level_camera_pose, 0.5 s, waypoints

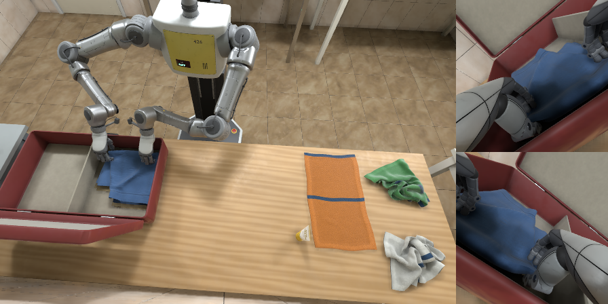R -593 1069 529, 1 100 1, -7 1 -100, 29, tips 15 28 134, 24 74 134, 6 73 135, -11 72 132. L -394 1068 518, 0 100 1, 7 -2 100, 31, tips 15 -28 134, 24 -76 134, 6 -74 135, -11 -72 131. Base. Camera 1117, 1 89 45, 100 -1 0
R352767382501600501493501400029t500500500i500500500m500500500r500500500 L401767379500600501507498600031t500500500i500500500m500500500r500500500 B500500500

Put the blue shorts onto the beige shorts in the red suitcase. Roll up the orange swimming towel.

R352767382501600503493503400001t503525493i500490498m500494498r500499500 L401767379500600504507496600000t504462486i499517496m500509497
